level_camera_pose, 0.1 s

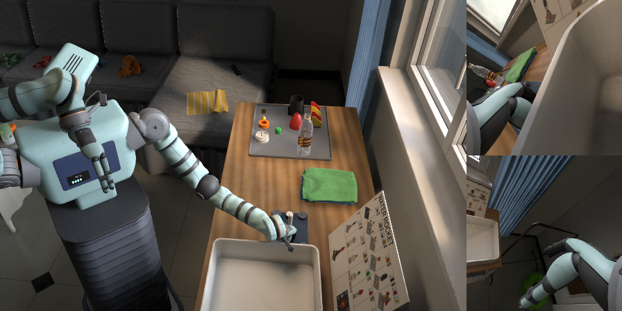R -309 599 671, 0 100 0, 53 0 -85, 81, tips 13 -10 103, 18 89 104, 3 90 105. L 182 1213 948, 0 100 1, -63 0 -78, 19, tips 13 -17 104, 13 -62 106, 5 -37 62. Base. Camera 1242, -1 63 77, 100 2 0
R423650418500600500553500415081t500500500i500500500m500500500 L546803487500600501437500422019t500500500i500500500m500500500 B500500500

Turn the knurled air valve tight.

L546803487500600500436500423013t500496500i500506500
